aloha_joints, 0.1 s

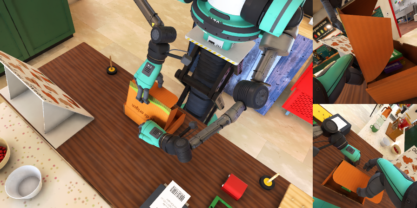R joints 112 25 -110 101 84 -70 80, 466 -11 1087, -25 3 -97, 97 -3 -25, 63, tips 15 8 124, 24 86 125, 7 87 125, -10 40 66, -21 39 60. L joints 49 12 -34 46 96 -79 -79, 529 19 930, -15 -44 -89, -7 90 -43, 0, tips 16 -47 121, 24 -52 126, 4 -46 123, -10 -44 54, -22 -43 49. Torso joints 359. Base. Camera 913 310 1750, -50 -34 -80, -63 78 6
[0.850, 0.209, -0.590, 0.812, 1.667, -1.383, -1.380, 0.00, 0.016, -0.047, 0.121, 0.024, -0.052, 0.126, 0.004, -0.046, 0.123, -0.010, -0.044, 0.054, -0.022, -0.043, 0.049, 1.958, 0.443, -1.916, 1.769, 1.461, -1.223, 1.392, 0.66, 0.015, 0.008, 0.124, 0.024, 0.086, 0.125, 0.007, 0.087, 0.125, -0.010, 0.040, 0.066, -0.021, 0.039, 0.060, 0.359, 0.000, 0.000, 0.000]

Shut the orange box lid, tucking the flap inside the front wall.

[0.852, 0.208, -0.590, 0.809, 1.667, -1.384, -1.382, 0.00, 0.014, -0.042, 0.122, 0.024, -0.050, 0.126, 0.005, -0.050, 0.125, -0.010, -0.042, 0.057, -0.021, -0.041, 0.052, 1.912, 0.431, -1.917, 1.725, 1.489, -1.218, 1.356, 0.51, 0.016, 0.021, 0.123, 0.024, 0.079, 0.125, 0.007, 0.081, 0.124, -0.010, 0.040, 0.064, -0.021, 0.039, 0.059, 0.359, 0.000, 0.000, 0.000]
